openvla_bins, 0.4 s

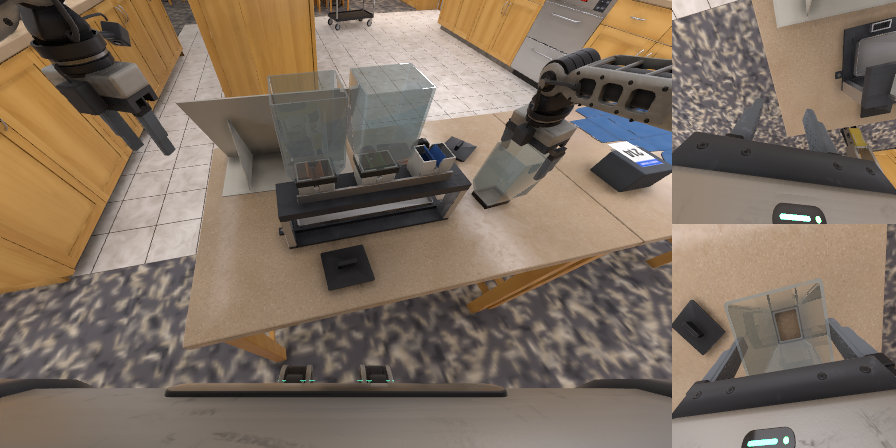R 470 -164 568, 29 48 82, 29 78 -56, 110. L -330 -141 397, 0 58 82, 98 18 -13, 56. Base. Head 0 54. Camera 1292, 0 -58 -81

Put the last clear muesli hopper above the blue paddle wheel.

128 129 130 128 127 127 194 128 128 128 128 128 128 131 128 128 128 128 128
